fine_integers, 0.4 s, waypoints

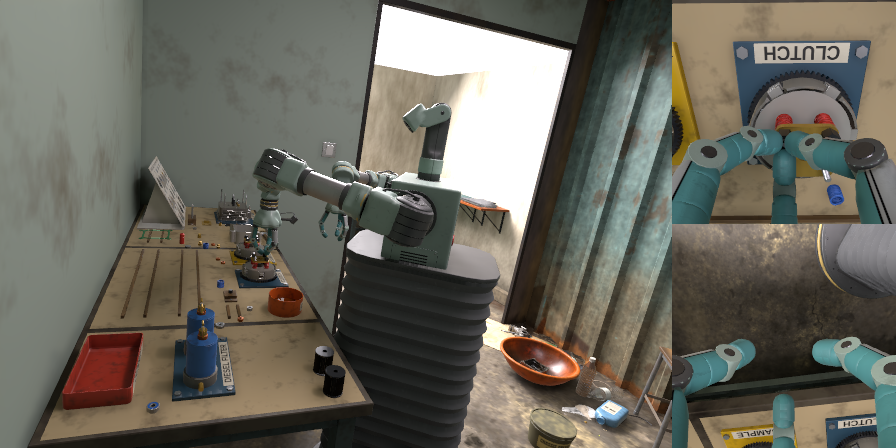R 351 -312 131, 0 0 -100, 5 100 0, 50, tips 0 -33 147, 28 17 146, -28 16 146. L 521 -66 96, 0 0 -100, -91 42 0, 4, tips 0 10 144, 9 -5 145, -9 -5 144. Base. Camera -29 1157 550, 24 -94 -24, -95 -28 13
35088,-31199,13132,813,31381,60,4970,0,-3305,14674,2845,1654,14647,-2835,1609,14634,52150,-6579,9606,16872,-26495,-22,377,0,954,14384,907,-493,14453,-866,-457,14428,0,0,0

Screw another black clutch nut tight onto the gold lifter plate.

35058,-31192,13149,811,31378,43,4985,0,-3320,14636,2828,1634,14643,-2864,1608,14631,52062,-6580,9772,24108,-20148,79,1921,0,1734,14730,1450,-898,14717,-1563,-925,14662,-1,-4,0
